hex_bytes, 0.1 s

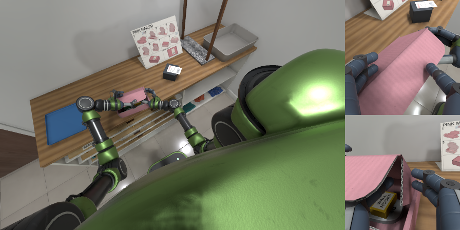R -198 666 490, -70 0 71, 71 0 70, 29, tips 0 -23 146, 12 23 146, -12 23 147. L -285 618 419, 31 57 76, 89 11 -45, 82, tips 0 50 145, 12 -49 147, -12 -50 146. Base. Camera 1593, 0 90 43, 100 0 0

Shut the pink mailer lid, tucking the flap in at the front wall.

8077D4793800800800C3880080080080080080080080080080080080080080080058D800800800800800800800800800800800800
